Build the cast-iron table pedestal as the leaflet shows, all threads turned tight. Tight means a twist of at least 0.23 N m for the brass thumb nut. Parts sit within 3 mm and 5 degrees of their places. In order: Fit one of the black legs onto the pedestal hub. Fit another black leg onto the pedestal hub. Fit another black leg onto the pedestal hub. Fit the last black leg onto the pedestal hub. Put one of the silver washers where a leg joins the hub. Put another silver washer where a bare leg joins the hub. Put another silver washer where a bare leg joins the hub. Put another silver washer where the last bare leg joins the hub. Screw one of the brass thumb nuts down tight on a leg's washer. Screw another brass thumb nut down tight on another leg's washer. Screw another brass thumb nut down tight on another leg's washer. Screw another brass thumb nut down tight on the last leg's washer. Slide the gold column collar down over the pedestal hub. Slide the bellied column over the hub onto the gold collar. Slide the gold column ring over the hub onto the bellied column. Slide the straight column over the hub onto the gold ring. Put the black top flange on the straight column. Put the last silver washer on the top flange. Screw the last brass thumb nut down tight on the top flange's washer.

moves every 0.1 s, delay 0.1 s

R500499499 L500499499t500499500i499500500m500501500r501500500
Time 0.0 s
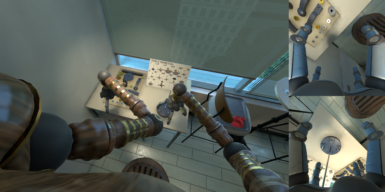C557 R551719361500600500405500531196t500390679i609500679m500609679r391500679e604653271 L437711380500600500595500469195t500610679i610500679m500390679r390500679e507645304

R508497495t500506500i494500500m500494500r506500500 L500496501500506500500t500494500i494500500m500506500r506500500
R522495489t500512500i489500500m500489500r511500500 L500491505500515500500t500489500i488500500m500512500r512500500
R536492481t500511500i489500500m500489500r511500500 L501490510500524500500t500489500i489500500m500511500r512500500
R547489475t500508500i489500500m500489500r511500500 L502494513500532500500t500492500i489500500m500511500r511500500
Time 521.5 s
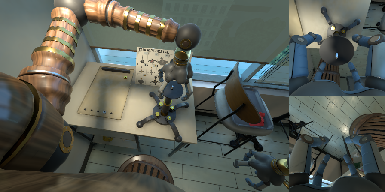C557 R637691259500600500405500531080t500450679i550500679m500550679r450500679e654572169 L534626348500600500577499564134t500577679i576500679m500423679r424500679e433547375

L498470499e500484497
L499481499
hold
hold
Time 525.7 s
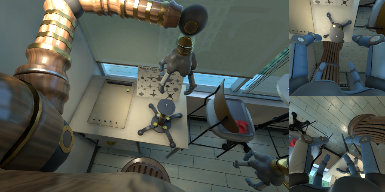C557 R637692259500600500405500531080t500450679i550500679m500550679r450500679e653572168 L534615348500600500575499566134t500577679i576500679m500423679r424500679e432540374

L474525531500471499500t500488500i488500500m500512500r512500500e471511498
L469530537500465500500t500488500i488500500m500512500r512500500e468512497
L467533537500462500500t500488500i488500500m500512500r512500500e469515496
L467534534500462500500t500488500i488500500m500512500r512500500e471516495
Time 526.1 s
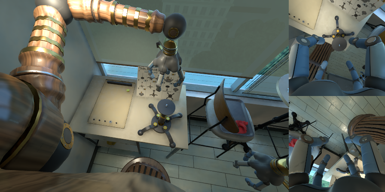C557 R637692259500600500405500531080t500450679i550500679m500550679r450500679e654573168 L523627363500600500537500593106t500562679i563500679m500436679r436500679e421545373

L468532530501462500500t500488500i488500500m500512500r512500500e473514494
L468532526501462500500t500488500i488500500m500512500r512500500e474514493
L468532523501462500500t500488500i488500500m500512500r512500500e475517493
L467532520500462500500t500488500i488500500m500512500r513500500e477519493
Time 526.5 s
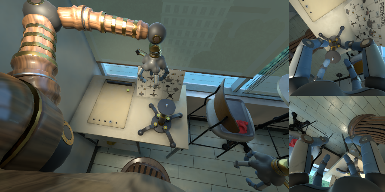C557 R637691259500600500405500531080t500450679i550500679m500550679r450500679e654571168 L509642376500600500479500598076t500547679i549500679m500451679r451500679e408551370

L467533516500462500500t500488500i488500500m500512500r513500500e477517492
L467534513501462500500t500488500i488500500m500512500r513500500
L467533509501462500500t500490500i487500500m500513500r512500500
L467532505501462500500t500495500i494500500m500506500r506500500
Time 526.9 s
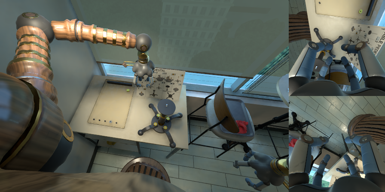C557 R637692259500600500405500531080t500450679i550500679m500550679r450500679e654572168 L495657383500600500428500569046t500531679i534500679m500466679r466500679e397560366

L467533502500462500500t500497500i495500499m500506499r505500499e477521487
L467532501500463500500t500496498i494500497m500506497r506500497e478521486
L467532501500462500500t500499500i498500500m500503500r502500500e477523484
L467533500500462500500
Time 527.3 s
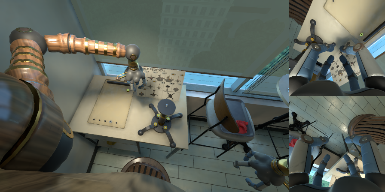C557 R637691259500600500405500531080t500450679i550500679m500550679r450500679e654572168 L481672385500600500402500518032t500525678i526500678m500474678r474500678e386570360

L467533500500462500500m500499501
L467534499500462500500
L466533497501462501500e480527478
L466533494501462501500e481526476
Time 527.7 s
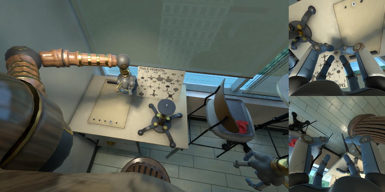C557 R637691259500600500405500531080t500450679i550500679m500550679r450500679e654572168 L467688385501600500408500460033t500527679i527500679m500474679r473500679e376583350

L467533490500462500500e480529472
L467533487500462500500e480531468
L467533483500462500500e481533464
L467533479500462500500e481532460
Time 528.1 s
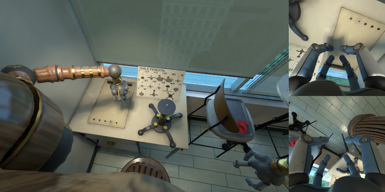C557 R637691259500600500405500531080t500450679i550500679m500550679r450500679e654572168 L453702381500600500446500416033t500527679i527500679m500473679r473500679e366595338

L466534473500462500500e481532455
L466533469500462501500
L466533464500462501500
L467533461500462500500
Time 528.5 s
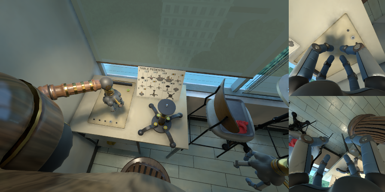C557 R637691259500600500405500531080t500450679i550500679m500550679r450500679e654572169 L438717369500600499502499400033t500527679i527500679m500473679r473500679e358610317

L469535463501465500500
L473536467500469501500e498525449
L482534477500479501500e501514473
L490529488500489500500e501501499
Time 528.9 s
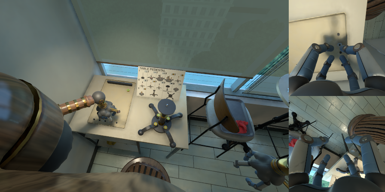C557 R638691260500600500405500531080t500450679i550500679m500550679r450500679e655572170 L426733355500600500550500413034t500527679i527500679m500473679r473500679e354623291

L496517496e500496508
Le500497505
hold
hold
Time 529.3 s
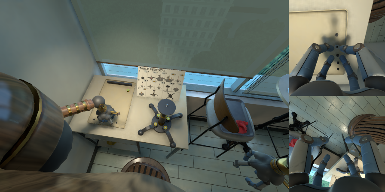C557 R638692260500600500405500531080t500450679i550500679m500550679r450500679e655572169 L424740353500600500555500417034t500527679i527500679m500473679r473500679e354623290

hold
hold
hold
hold
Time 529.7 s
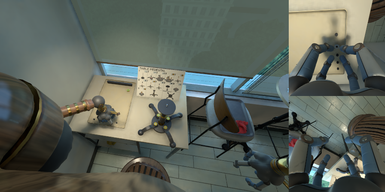C557 R638692260500600500405500531080t500450679i550500679m500550679r450500679e655572169 L424740353500600500555500416034t500527679i527500679m500473679r473500679e354623291

hold
hold
hold
L499511499500499501500
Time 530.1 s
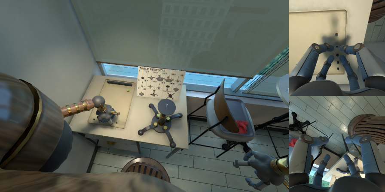C557 R637692260500600500405500531080t500450679i550500679m500550679r450500679e655572169 L424740353500600500555500416034t500527679i527500679m500473679r473500679e354623291

L499522499
L499525498
L499523499
L499518499
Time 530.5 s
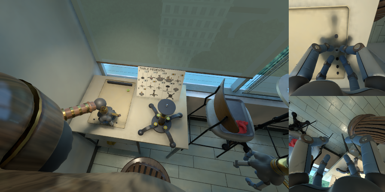C557 R638692260500600500405500531080t500450679i550500679m500550679r450500679e655572169 L424748353500600500556500417033t500527679i527500679m500473679r473500679e357627291

L500512499
L499505499
hold
hold
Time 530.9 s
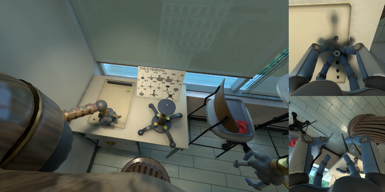C557 R637692260500600500405500531080t500450679i550500679m500550679r450500679e655572169 L424753353499600500556500417033t500527679i527500679m500473679r473500679e359630291

L500500499
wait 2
Lt500495500i495500500m500505500r506500500
hold
Lt500495500i494500500m500505500r507501499
Lt500495500i494500500m500505500r507501499
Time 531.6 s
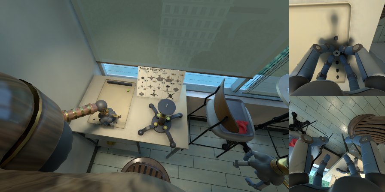C557 R638692260500600500405500531080t500450679i550500679m500550679r450500679e655572169 L424753353499600500556500417027t500523679i524500679m500477679r476499680e359630291

Lt500495500i494500500m500505500r506500500
Lt500499499i498500499m500501499r501500499
Lt500497497i494500496m500506496r506500496
Lt500494496i490500494m500510494r510500494
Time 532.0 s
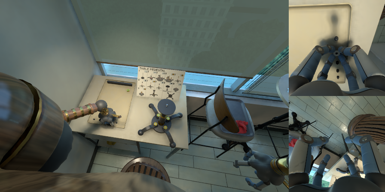C557 R637692260500600500405500531080t500450679i550500679m500550679r450500679e654572169 L424753353500600500556500417021t500520680i521500680m500479680r480500680e359630291

hold
Lm501508496
L499495499
L499488499
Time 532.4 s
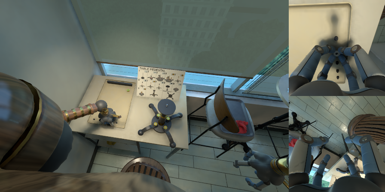C557 R638692260500600500405500531080t500450679i550500679m500550679r450500679e655572169 L424753352500600500556500417019t500519678i519500679m499480678r481501678e359630291

L502480504r508499496e494491505
L508473511e496490512
L517469522e503494521
L526469535500499500500e511499532
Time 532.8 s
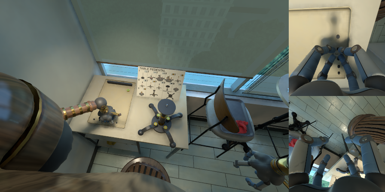C557 R638691260500600500405500531080t500450679i550500679m500550679r450500679e655572169 L426745355500600500556500417019t500519678i519500679m499480678r481501678e357626293

L534470541e518502540
L538469540e521501541
L540466536i492502496m502508497r509498496e522499540
L541464531e523498539
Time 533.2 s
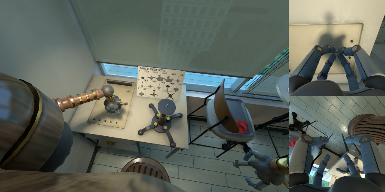C557 R638691260500600500405500531080t500450679i550500679m500550679r450500679e655572169 L439731371500600500556500417019t500519678i519499679m499480678r481501678e364626309

L542463526e524497538
L544461521e526495537
L546460516e527494536
L547460510e527493534
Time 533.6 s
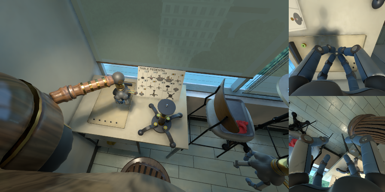C557 R637691259500600500405500531080t500450679i550500679m500550679r450500679e654572169 L458715384499600500556500417019t500519678i520501679m500480679r481500679e374625326

L548459503e528493532
L547458497e529493530
L547459492i491499496m501509495e530493528
L546460487e531492527
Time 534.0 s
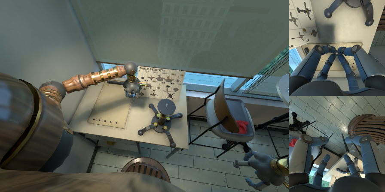C557 R637691259500600500405500531080t500450679i550500679m500550679r450500679e654572168 L480696386499600500556500417019t500519678i520501679m500480679r481500679e386621340

L545461481e532493525
L543462475e532494522
L540464467e530490521
L536467460e527479525
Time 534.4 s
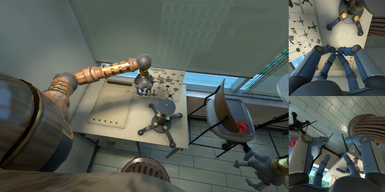C557 R637691259500600500405500531080t500450679i550500679m500550679r450500679e654572168 L500679378499600500556501417019t500519678i520500679m500481678r481500679e400618351

L533471456e526468529
L531473455e530472525
L532478459e536485518
L536486466e541486517
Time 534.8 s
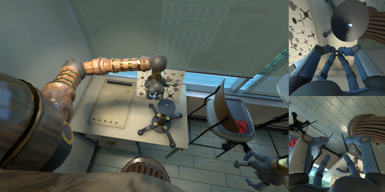C557 R637691259500600500405500531080t500450679i550500679m500550679r450500679e654572168 L516666360499600501556501417019t500519678i520500679m500481678r481500679e413607362

L533495476e537482516
L523502487e526489509
L512505495e512499503
hold
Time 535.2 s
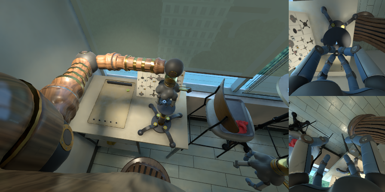C557 R637692259500600500405500531080t500450679i550500679m500550679r450500679e653572169 L530663349499600501556501417019t500519678i520500679m500481678r481500679e428601368

L498500500
Lm501508496r508500495
hold
L501502499
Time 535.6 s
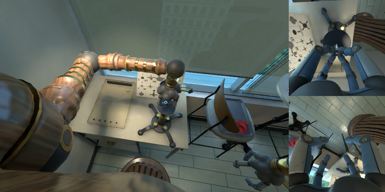C557 R637691259500600500405500531080t500450679i550500679m500550679r450500679e654572168 L531663349499600500556500417019t500519678i520500679m500481678r482500678e429601368

L505508498500501499500
L505510498
L503509499
L500506499
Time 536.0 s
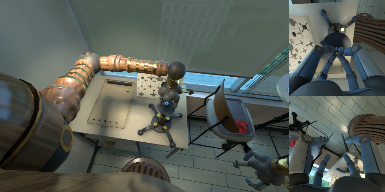C557 R637692259500600500405500531080t500450679i550500679m500550679r450500679e653572168 L533666348500600500556500417018t500519678i520500679m500481678r482501678e430603367

L499503498
L498501499
L499501500i491501495r508499497
L499501500
